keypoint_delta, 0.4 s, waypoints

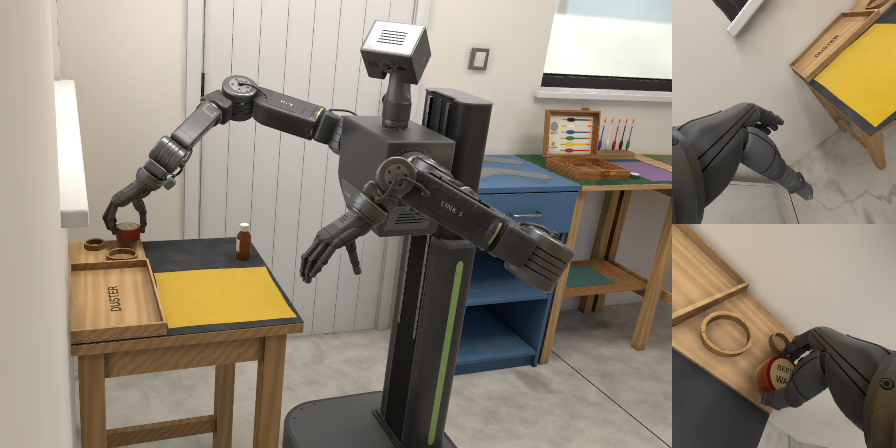R -439 595 1490, 0 100 0, -93 0 -36, 49, tips 14 5 105, 18 66 105, 3 68 105, -11 62 102, -23 64 92. L 36 485 1095, 0 100 0, 93 0 36, 81, tips 13 10 103, 18 -89 104, 3 -90 105, -11 -90 102, -24 -88 86. Base. Camera 642, 3 34 94, 100 -9 0

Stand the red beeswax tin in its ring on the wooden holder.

R509481431487500494514500504t500519499i500489498m500494499r500497499l500500500 L500500500 B500500500
